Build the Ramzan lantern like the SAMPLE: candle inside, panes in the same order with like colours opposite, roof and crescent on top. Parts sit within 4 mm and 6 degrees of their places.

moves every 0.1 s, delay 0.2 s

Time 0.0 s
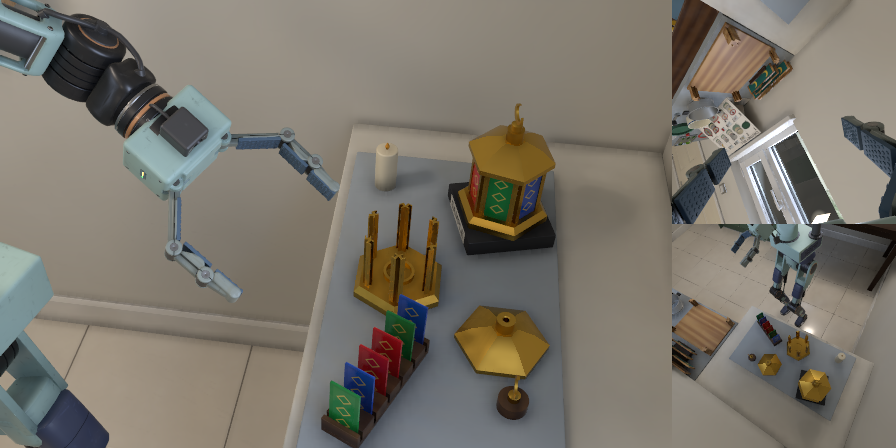C544 R486654402575546452562478575138e363576411

hold
B500501500
B499504500
B498508500
B496513500
B495517500
B494520500
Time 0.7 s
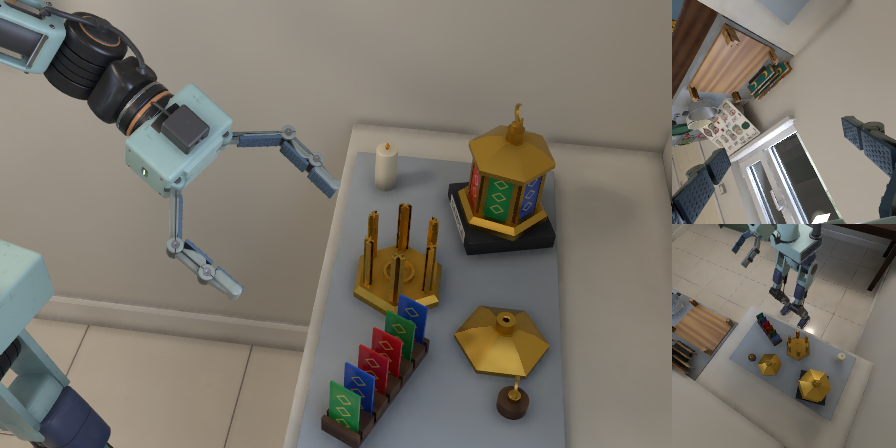C544 R486654404575546452562478575138e363576414

B494523500
B493526500
B492529500
B491532500
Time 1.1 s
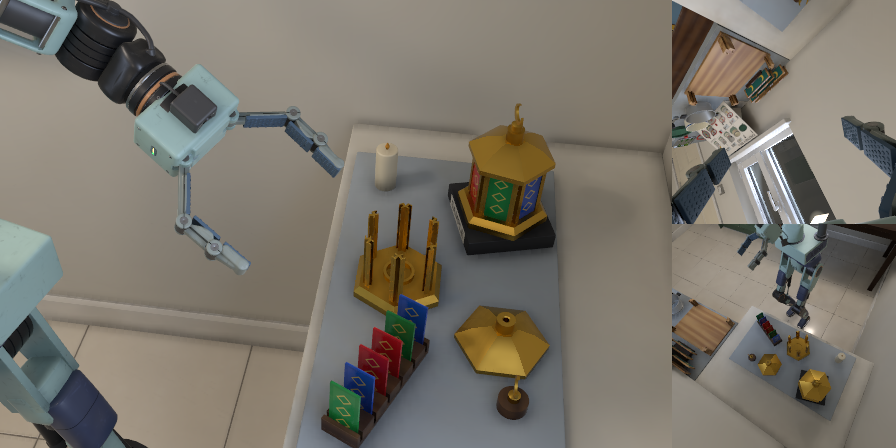C544 R488654415575546452562478575138e365576425

B490535500
B490536500
B490537500
B490537500
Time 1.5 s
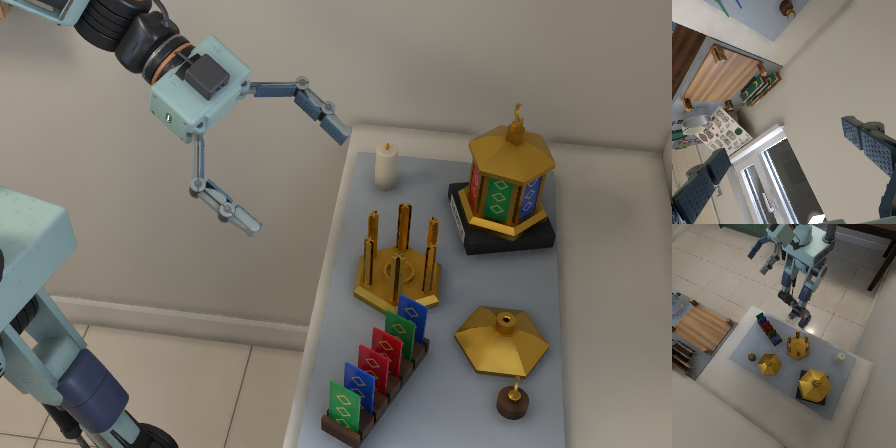C544 R490654431575546452562478575138e367576440

B489537500
B489537500
B490536500
B490535500
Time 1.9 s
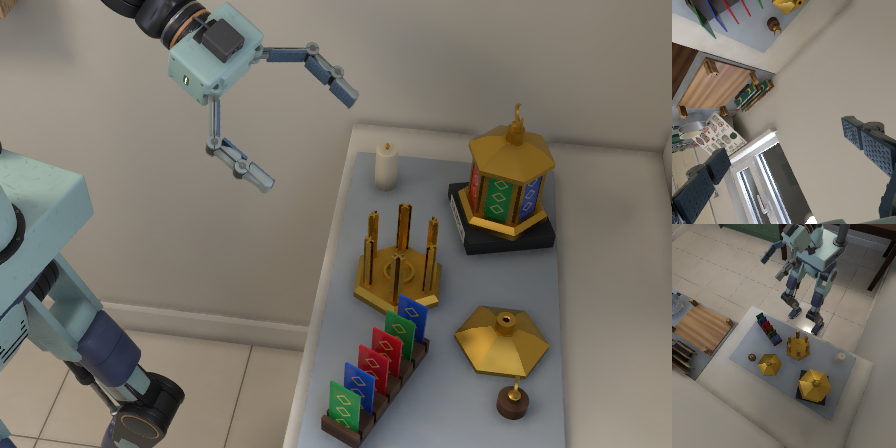C544 R492654446575546452562478575138e369576457

B491534500
B491533501
B492530501
B492527500
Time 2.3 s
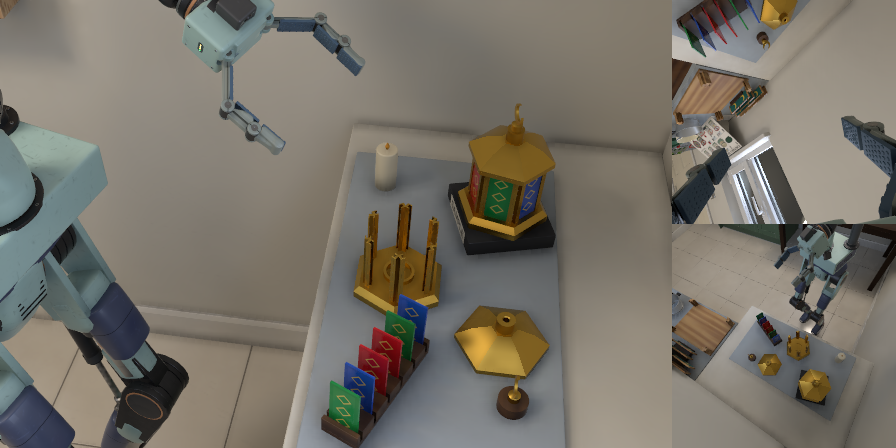C544 R495654464575546452562478575138e372576473

B493524500
B494521500
B496517500
B496513500
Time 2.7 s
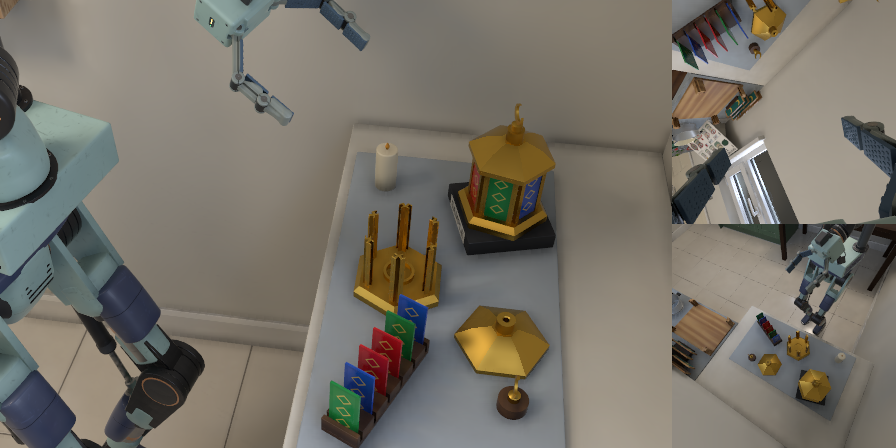C544 R496654475575546452562478575138e373576484

B497509500
B498505500
hold
hold
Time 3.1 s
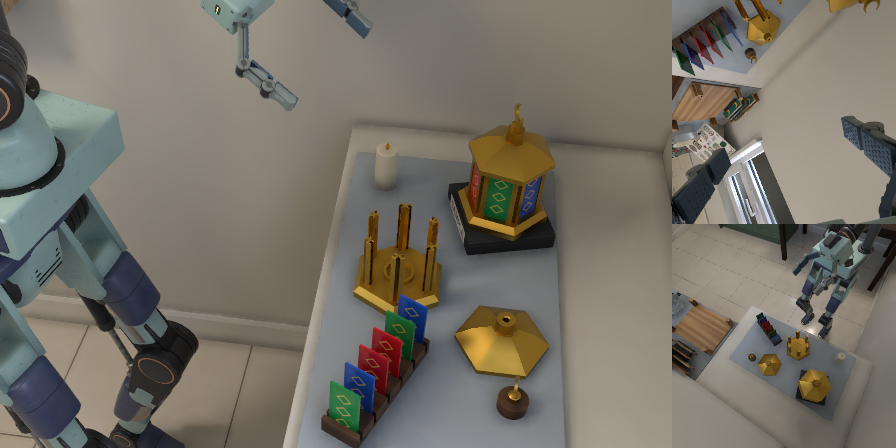C544 R497654480575546452562478575138e374576488

R501496505501500500500
R502496513503500499495
R503507521508502498500
R505521527514503497489
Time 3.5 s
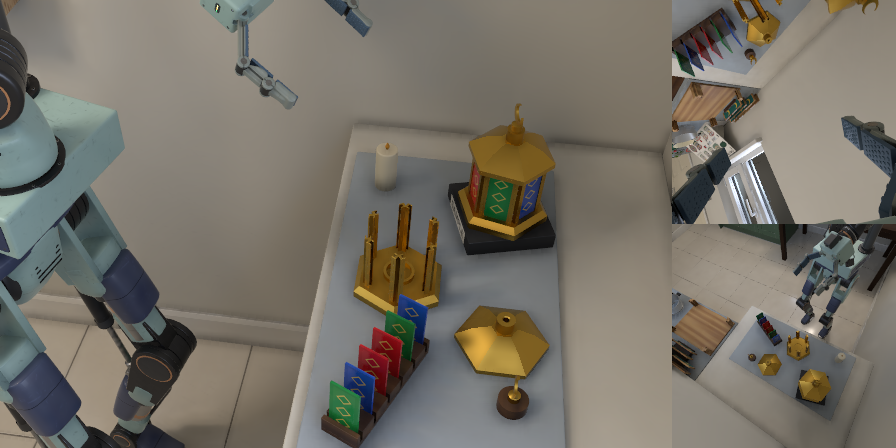C544 R497653481575546452562477575138e374576488

R506528530521504496500
R505529530527506496490
R504529530530508496500
R504528530530508497489
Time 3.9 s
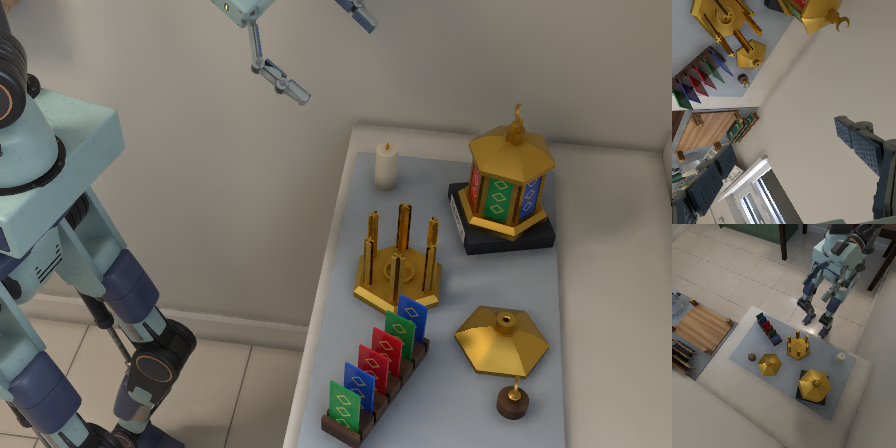C544 R500664494575555463565452559121e381576490

R504528529530509499500
R504528528530510500490
R506529528530510501500
R506529527529511502490
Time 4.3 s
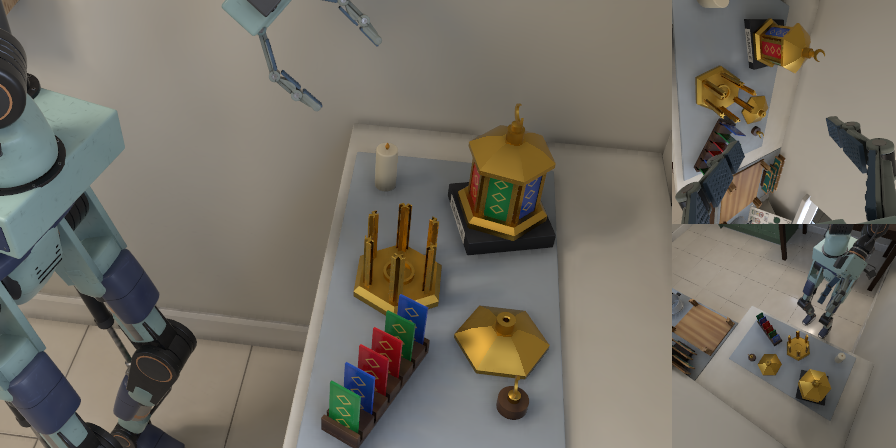C544 R501675506573565478569432526108e388576492

R506530526529512504500
R506531525529512505489
R507529522527512506500
R507528520525512507490
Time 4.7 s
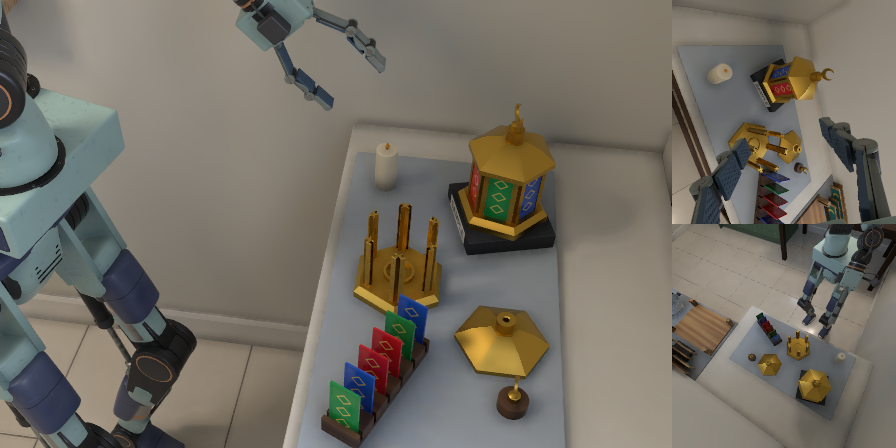C544 R504688518568574496572433483093e398578494

R506527518523512507500
R506526515520511507500e530509494
R506526514520511508492e535512481
R508529515522512510500e542518467
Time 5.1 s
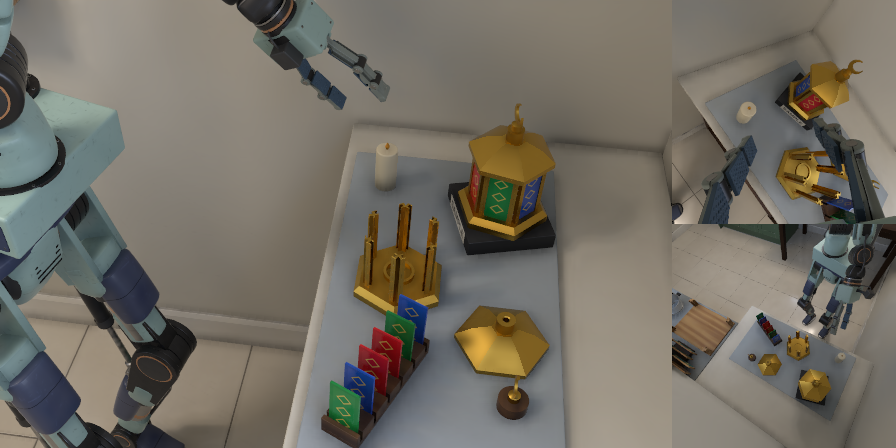C544 R507700527561579512572453449079e411581494

R510532517523513511492
R512533516521512511500
R513531514517510509500
R511528512510506506500
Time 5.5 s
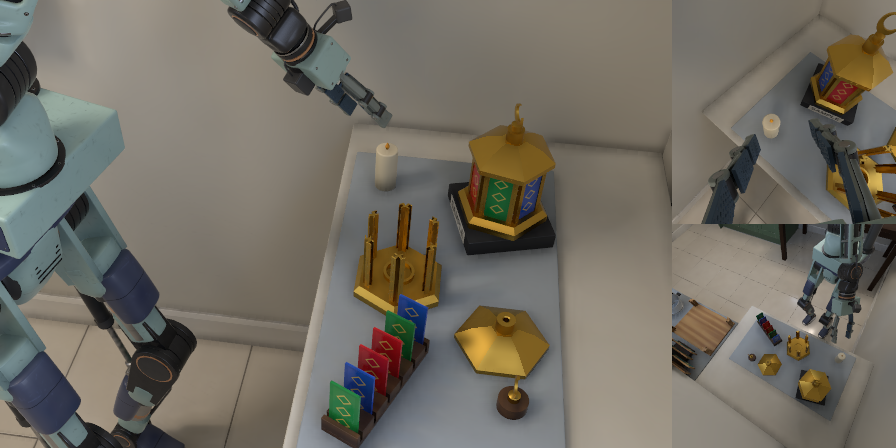C544 R510715533552581528565484425066e431592478

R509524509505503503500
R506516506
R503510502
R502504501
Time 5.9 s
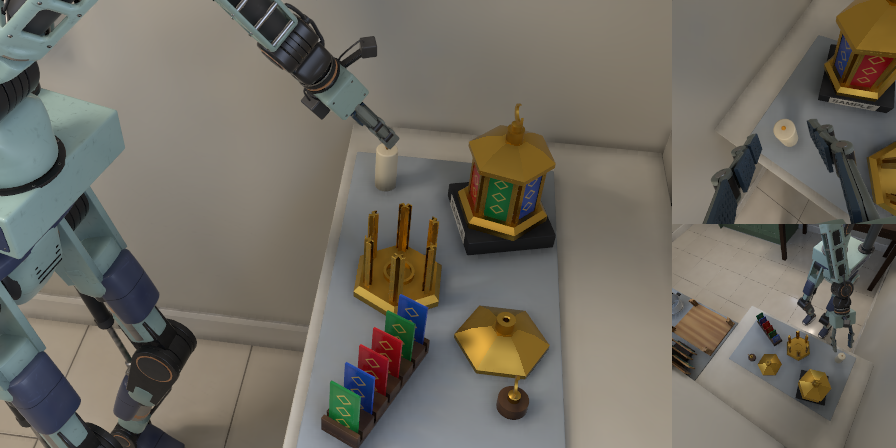C544 R515727538547581535559500419066e443604470

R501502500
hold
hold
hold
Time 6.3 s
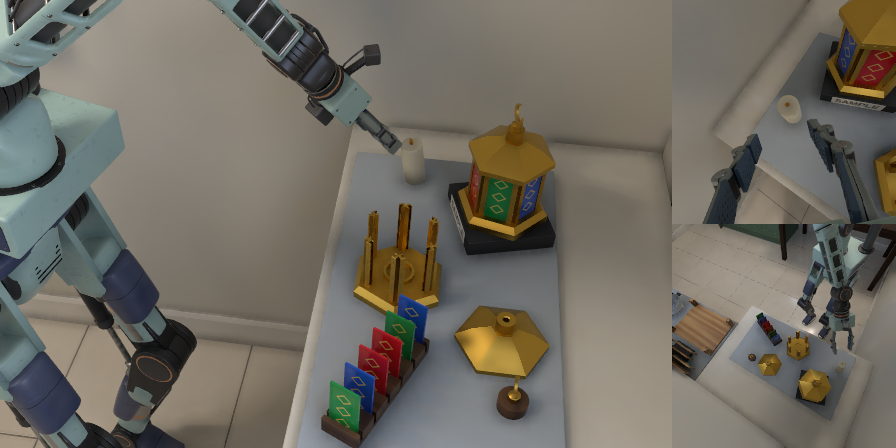C544 R516728538548581535559500419066e445605469

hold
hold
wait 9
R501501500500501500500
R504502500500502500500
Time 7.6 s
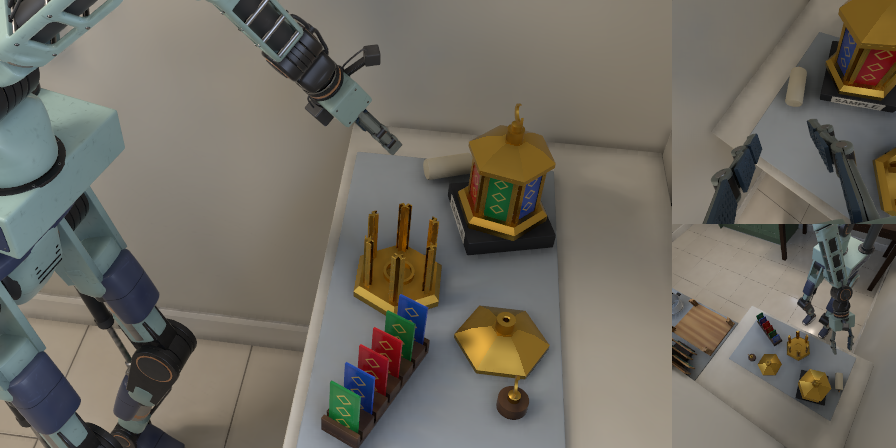C544 R516728538548581535559500419066e445605469

R508503499499503501500
R512504497498504501500e504501511
R516504498498506501500e507505509
R518507496498508501500e509506513
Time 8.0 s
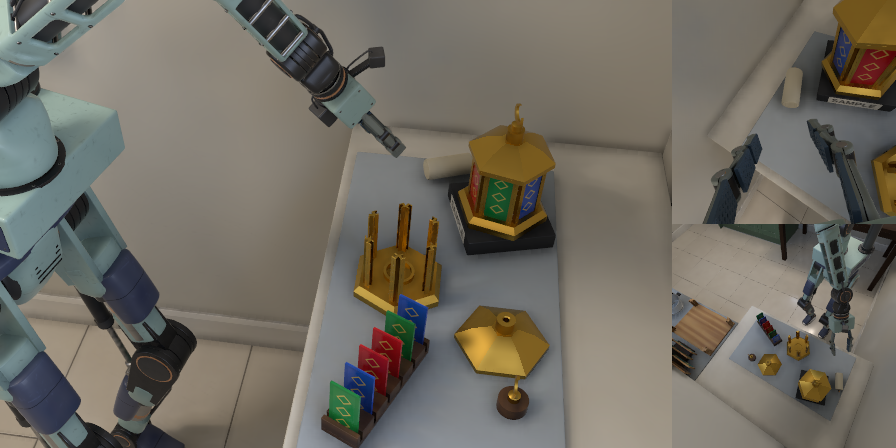C544 R519729538548582531555499417066e446606472

R519508497497509502500e509506517
R519508498497509503500e509508518
R517509499497509503500e509508520
R516509501496509504500e509508523
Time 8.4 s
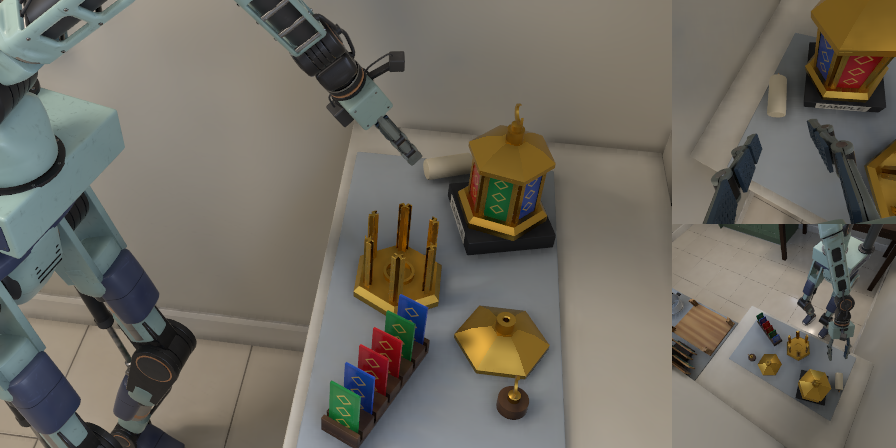C544 R527733536549584522544498410066e450609479

R513509504497509504500e508508524
R510509507498508505500e506508524
R508507510498507505500e505508524
R506506513499506505500e504507524
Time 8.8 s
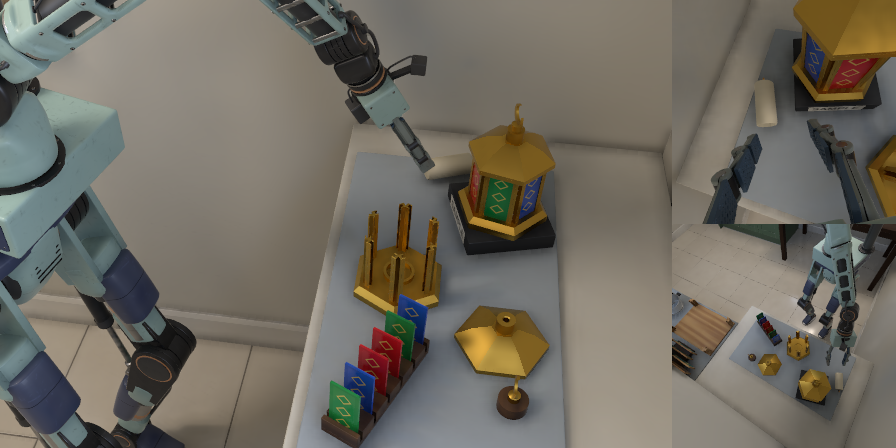C544 R533737538545588512532496405066e454613489

R503506514500505505500e503506522
R502504514501504504500e501505520
R501503514501503503500e500505517
R500502512501502503500e500504513
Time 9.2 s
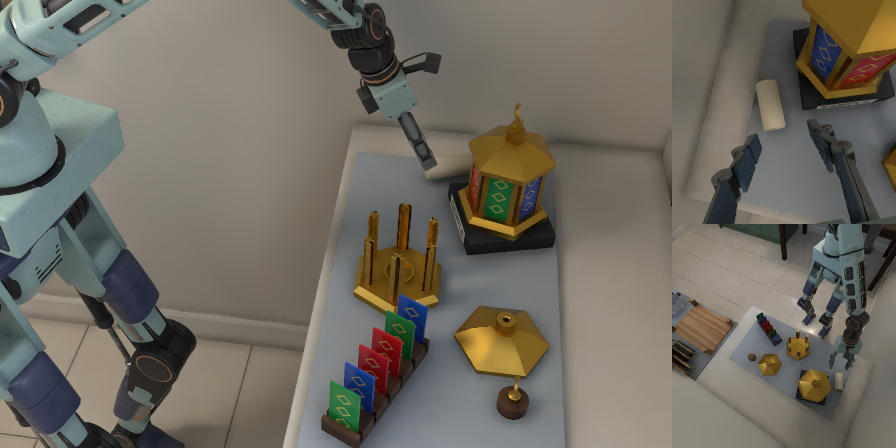C544 R535740545539592508525498403066e455616498

R500501510e501503510
R500500506500501501500e500501506
R500500502e500500502
hold
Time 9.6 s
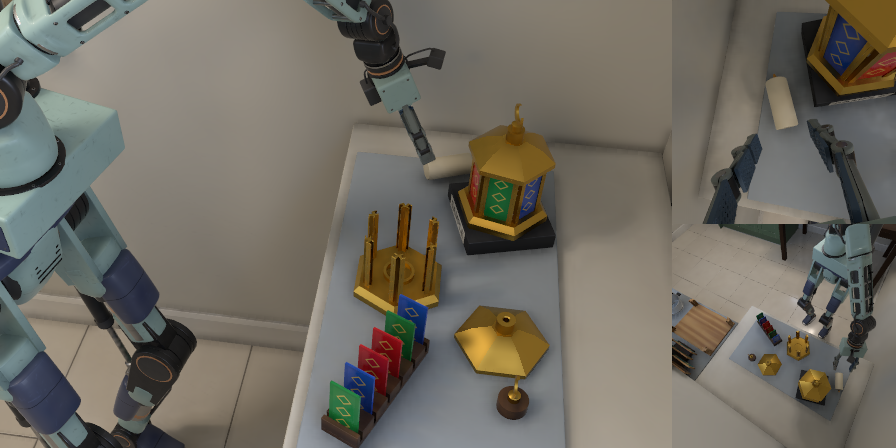C544 R535740548536593508523499403066e455617503

hold
hold
R509504502499500502494
R518508503497499505486
R525513503494499508500
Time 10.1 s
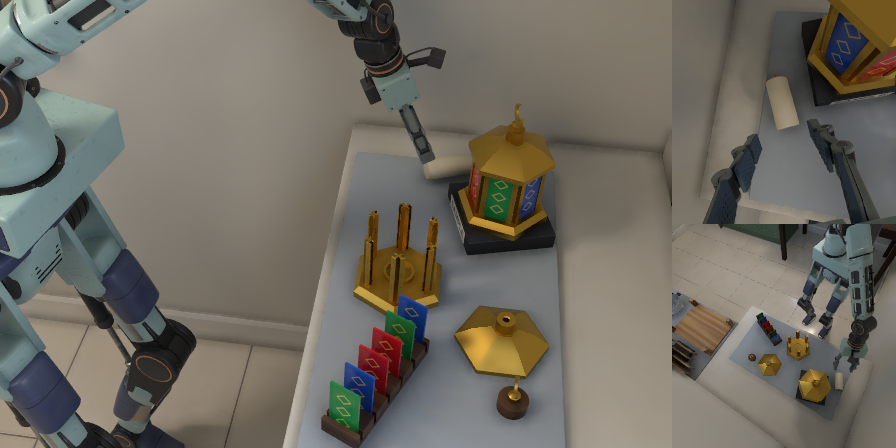C544 R535740548536593508523499403065e457619502

R528515504492499510500
R522520505493500509500
R515525503495500506500
R509522501
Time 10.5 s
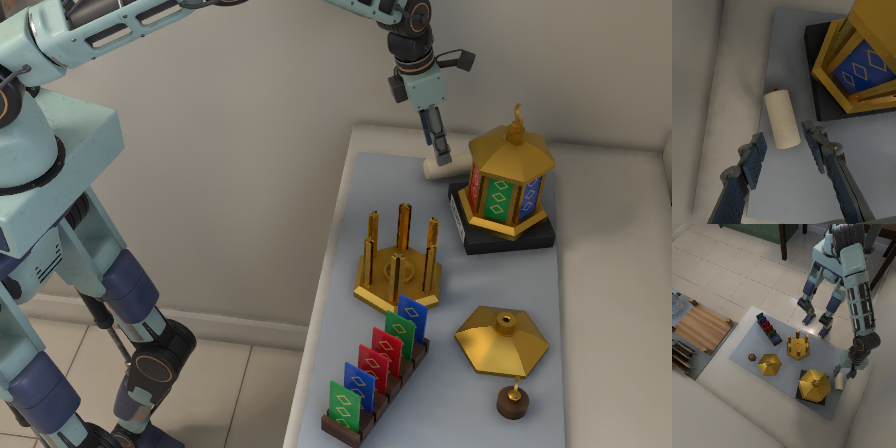C544 R546746550523597499525494403052e465640507

R504515500
R502507499500500499500
R501504500
hold
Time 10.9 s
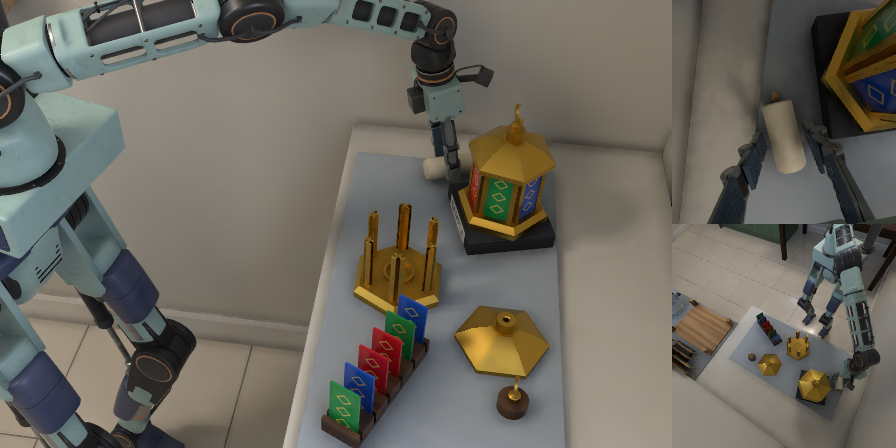C544 R548755550519598496525491404052e467650510

hold
hold
R500500500500500500477
R500500500
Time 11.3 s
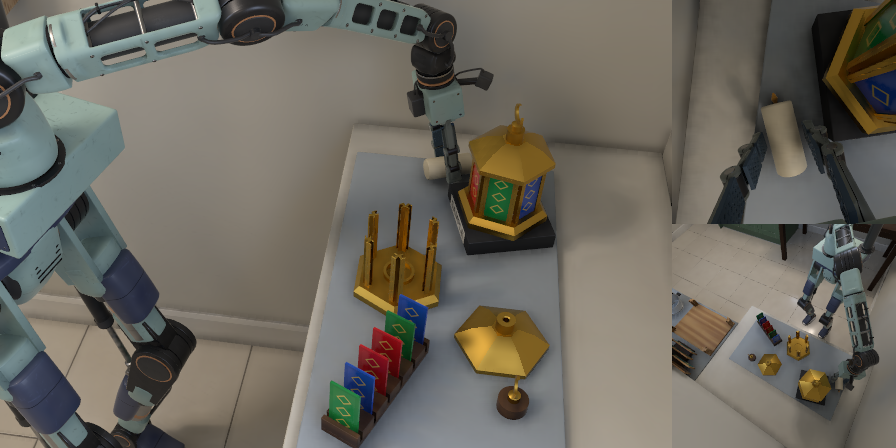C544 R549755551520598496525491404052e467650510

hold
hold
hold
hold
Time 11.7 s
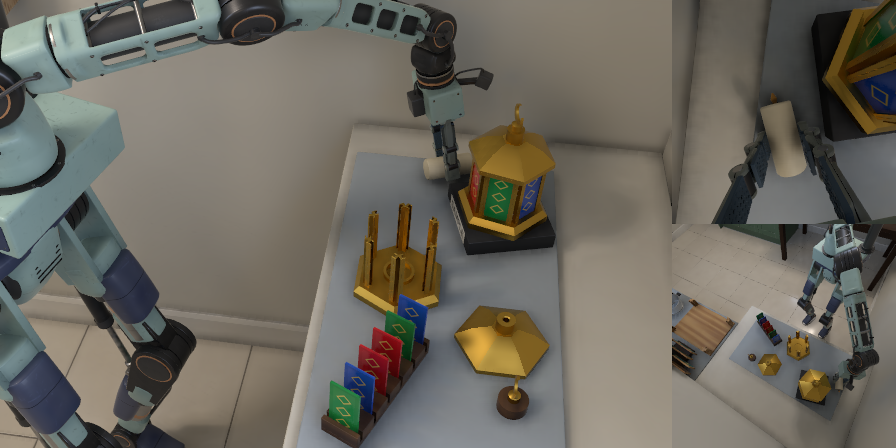C544 R549755551519598496525491404038e467650510

R500490500
R499480500500501500500
R491476496500505500500
R483479492500510500500
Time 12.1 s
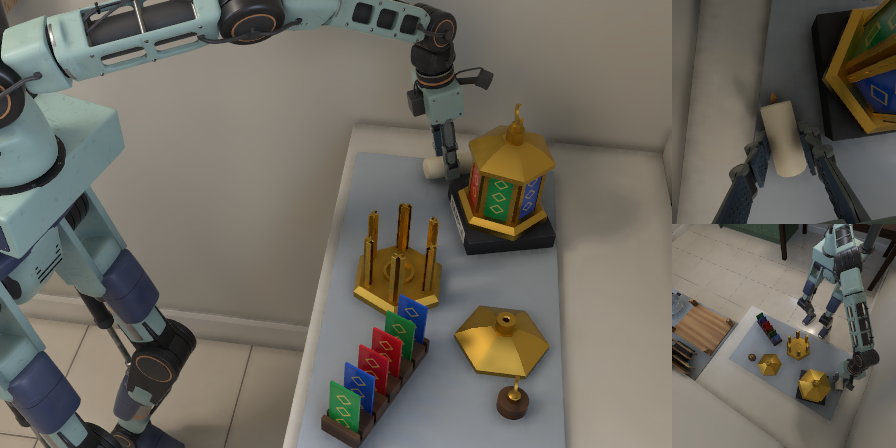C544 R548751551520598496524491403037e466647510

R484486492500519499500
R488494495501526500500
R491500497501529500500
R493500496500530499500
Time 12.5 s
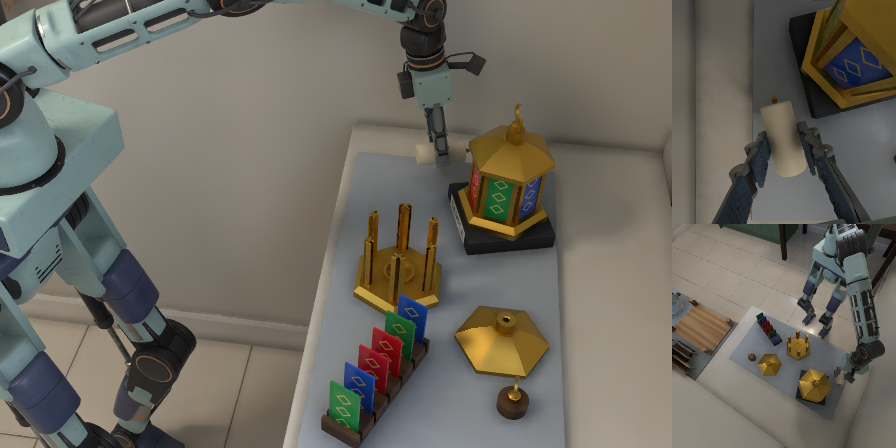C544 R543745548520598493503492400037e463636510

R492500496500530499500
R492500497500529499500
R493500497500530499500
R492500497501531499500e499504506
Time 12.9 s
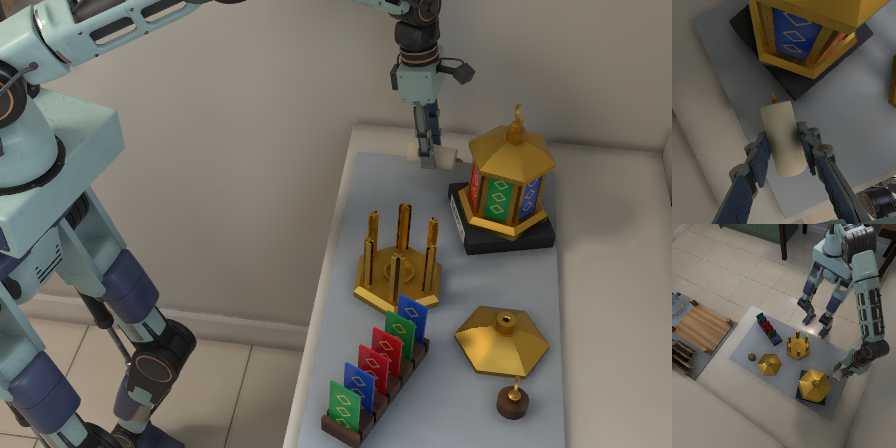C544 R539745546516598485459493409037e462636515

R492500497501530499500
R492500495501530499500
R492500497501530499500
R493500497500529499500
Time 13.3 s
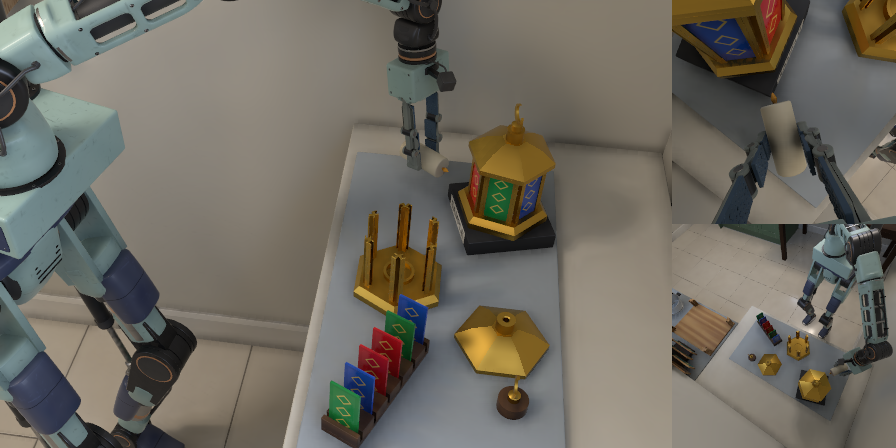C544 R535745545509598481419496442037e461637518

R492501497500530499500
R492501496501530499500
R492501497501529499500
R492502497501529499500
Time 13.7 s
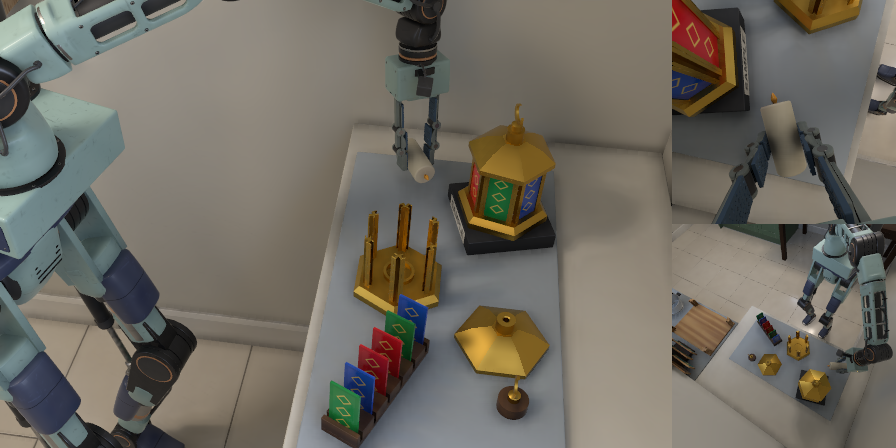C544 R532745543501598479401498484037e461639520

R493503497500530499500
R493503497500530499500
R493504497501530499500
R494506498501528499500e503502494
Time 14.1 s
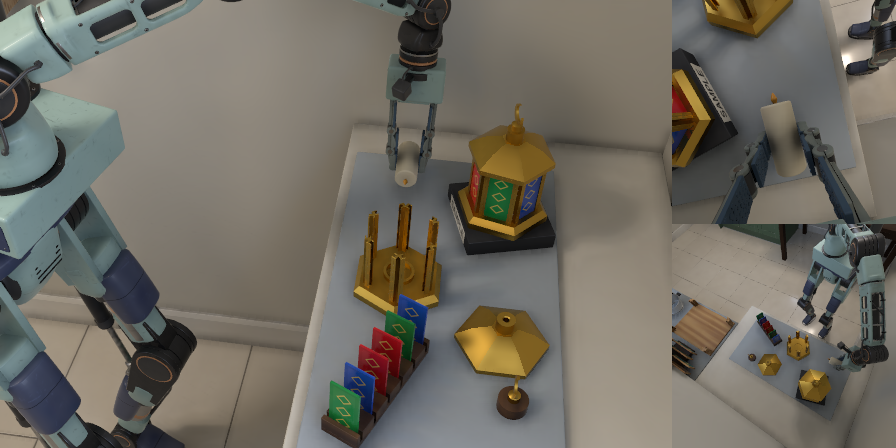C544 R529746542495598481403499523037e461640521

R496507498500524500500
R497508499500517500500
R499507499500510499500
R499506499500505499500
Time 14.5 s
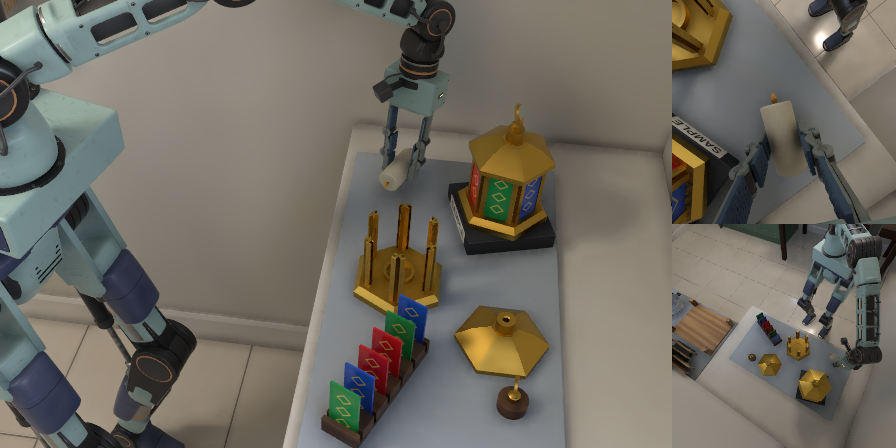C544 R527749541489598485419500559037e462642519

R500505500
hold
R500501500
hold
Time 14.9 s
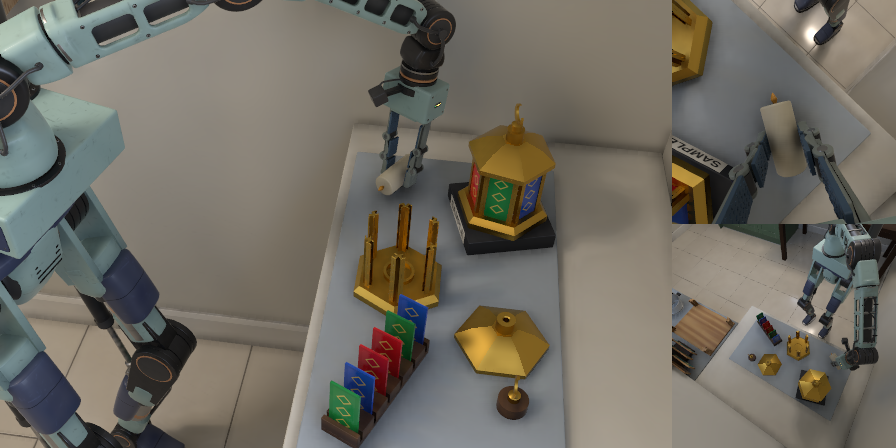C544 R526752541489598486423500564037e462643519

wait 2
R499504500
R498507500
R498507500500500501500
R499504501
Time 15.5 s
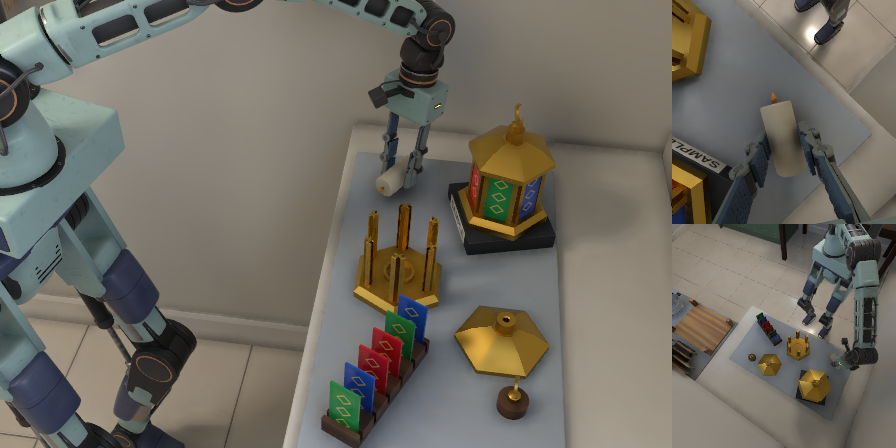C544 R526754541489598486423500564037e463643519

R500503500
R499502500500500500516
hold
R500500500
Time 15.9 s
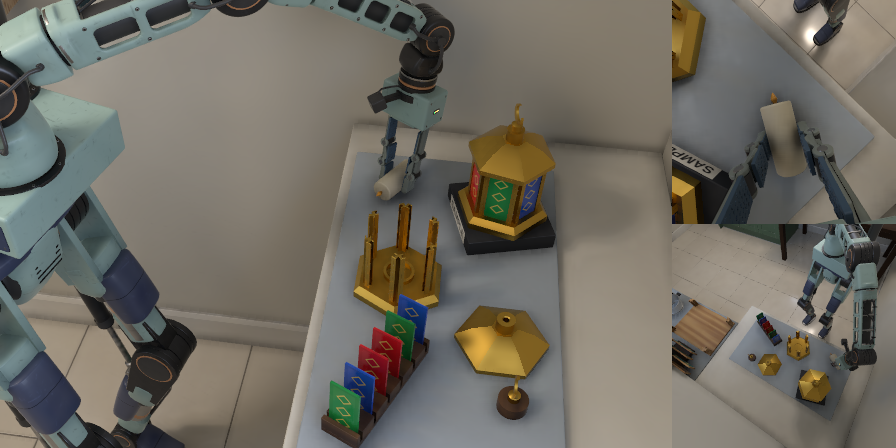C544 R526755541488598486423500564039e463645520

hold
R500500500501500499500
R498499497504500497500
R496497495507500494500
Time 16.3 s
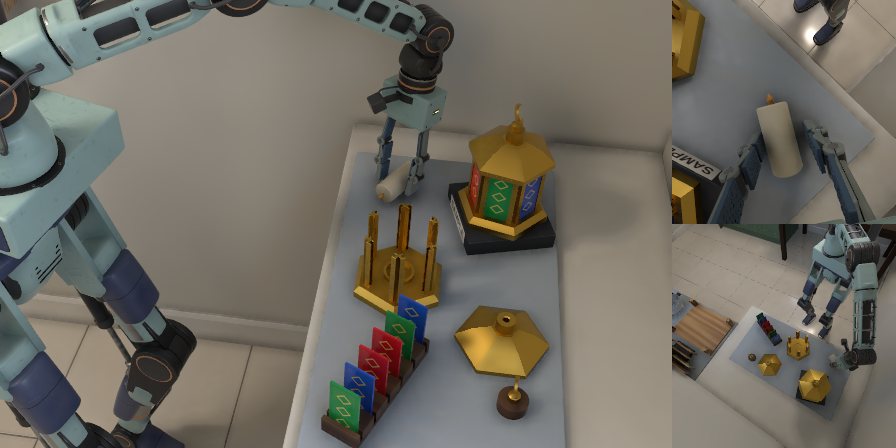C544 R526755541488598486423500564053e463644519

R495497495511500491500
R495498496514500489500
R496498496514500488500
R497499496514500488500
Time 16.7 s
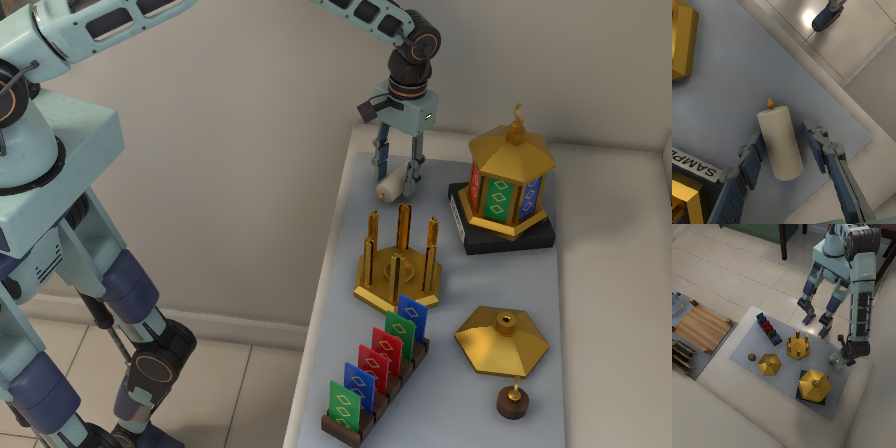C544 R524755539499600499423500564053e460629511

R496500496515500489500
R496500495515500489500
R497500496514500488500
R497501496514500488500
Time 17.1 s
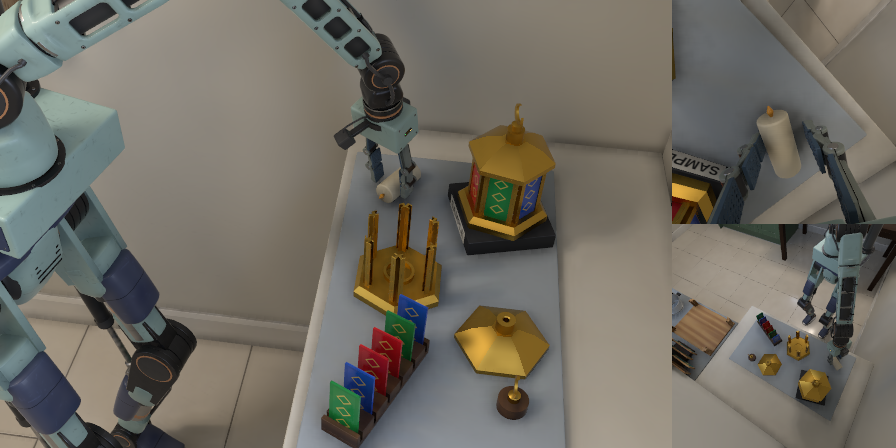C544 R522754537517596521423500564053e458620495

R497501496515500488500
R497502496515500488500
R498502497515500489500
R498502497515499489500
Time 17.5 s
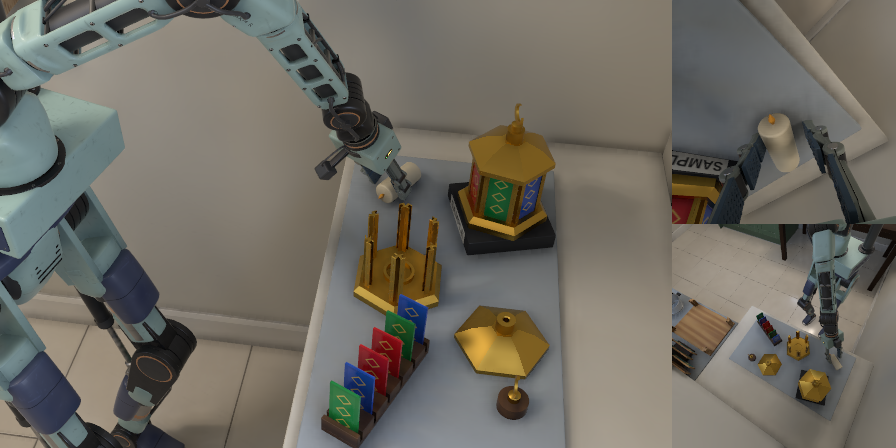C544 R521755536534585540423500564053e459625469

R498502496514500489500
R497502496513500490500e487548445
R498502497509500493500e488536463
R498502498505500497500
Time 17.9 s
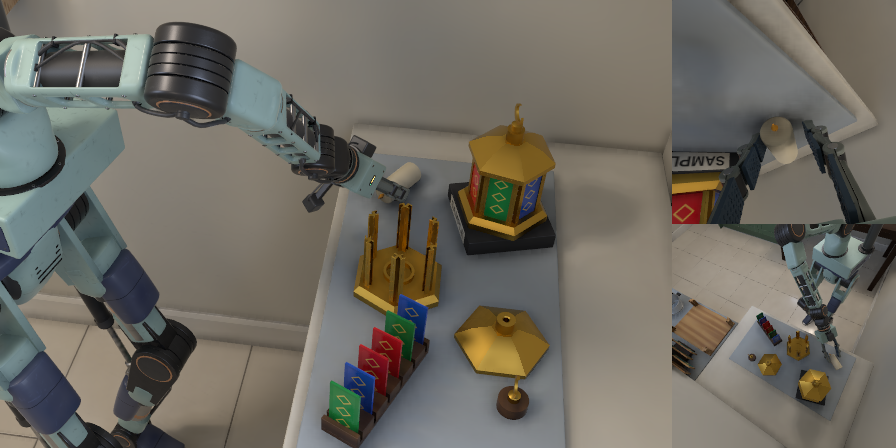C544 R520756534547569556423500564053e455644442

R498502499502499499500
R499502499
R499502499500500500500
R499501500
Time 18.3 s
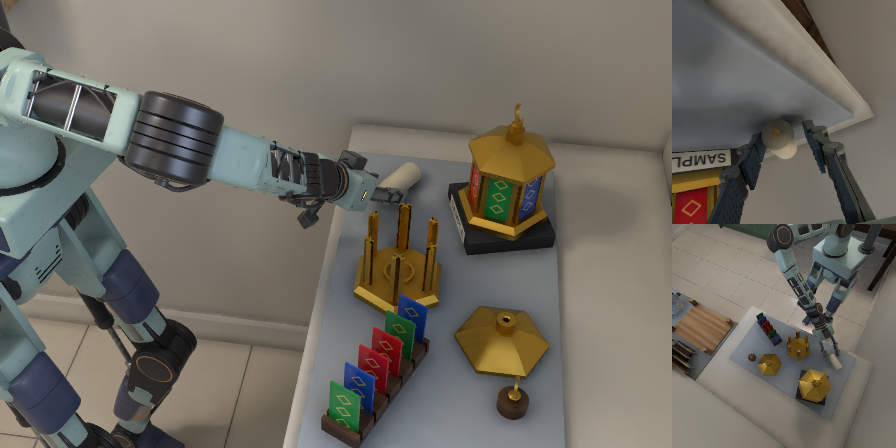C544 R519756533550562561423500563053e453650436

hold
hold
R502502499500500500497
R503503498
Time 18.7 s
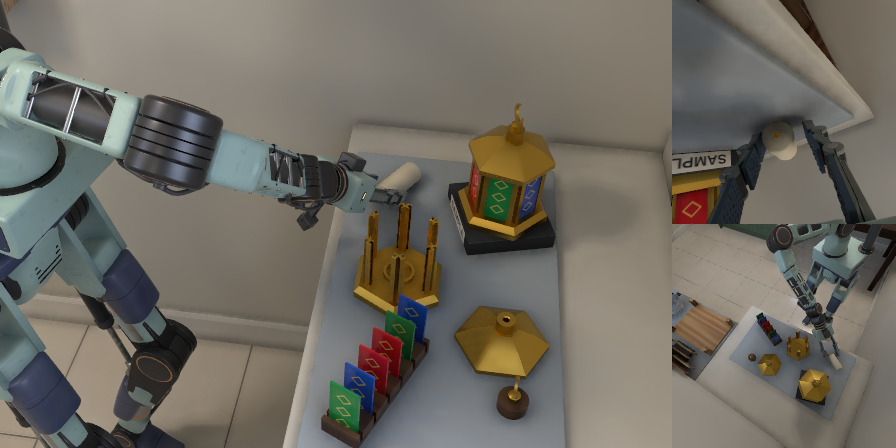C544 R519757533550562560423500564053e453650436

R502503499500500500478
R500501500
hold
hold
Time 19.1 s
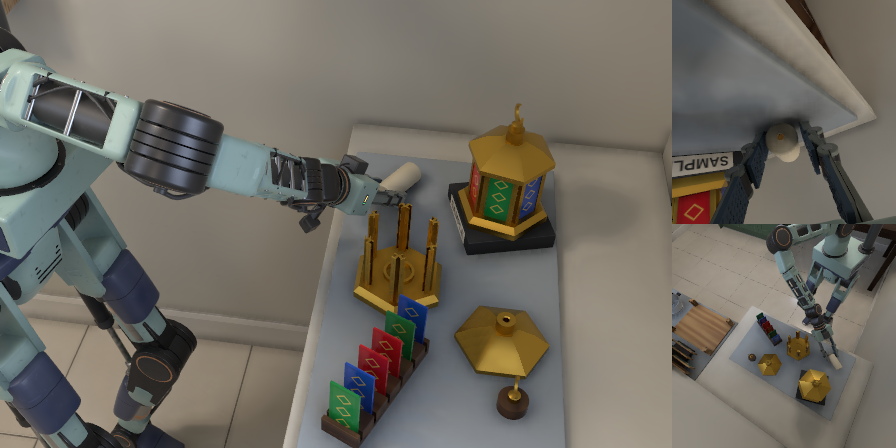C544 R519758532550562560423500564038e453652436

hold
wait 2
R500491500
R500481500
R500472499498499499500
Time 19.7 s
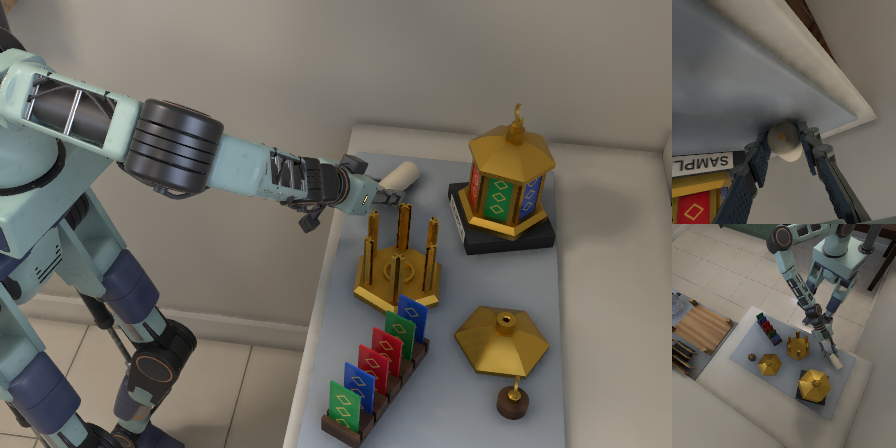C544 R519756532550562560423500564037e452650436

R500466499496497496500
R500465498490494492500
R501466496484491488500
R501470496481489487500
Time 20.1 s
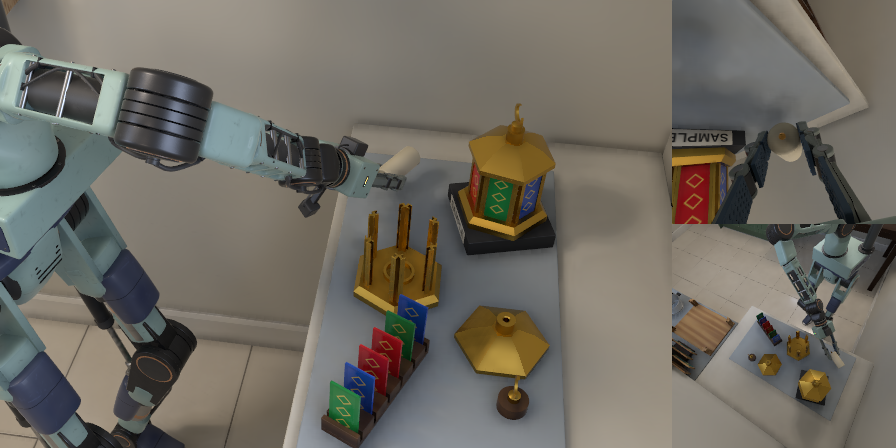C544 R519744532550563559421506561037e450634440

R501473495479488486500
R500475494479487487500
R501475493479487488500
R501477492479487489500
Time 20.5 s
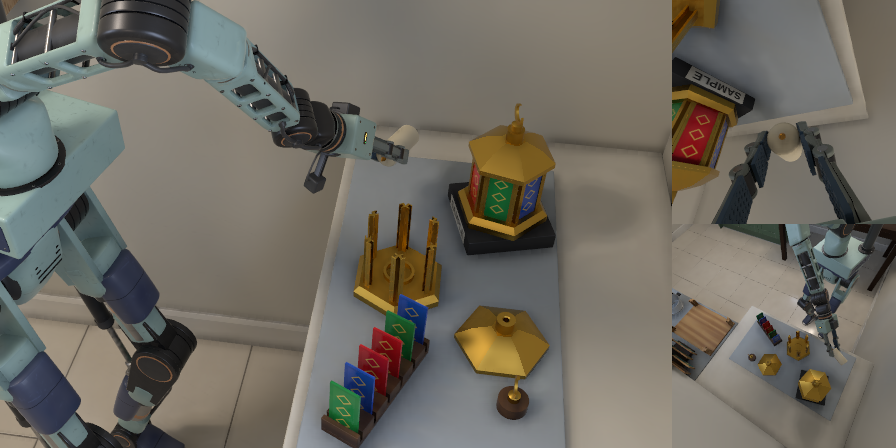C544 R520731530555568549417538540037e445611457

R501476490479487489500
R500477489479487490500
R501478487478486491500
R502479485478486492500
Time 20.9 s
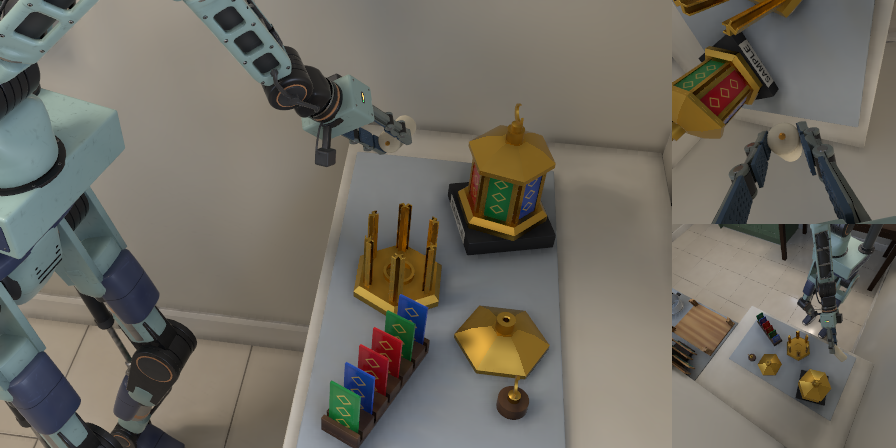C544 R520721526558572538420560507037e436596473

R501481482478486492500
R501484480478486493500
R501486479478486494500
R502488477477485495500
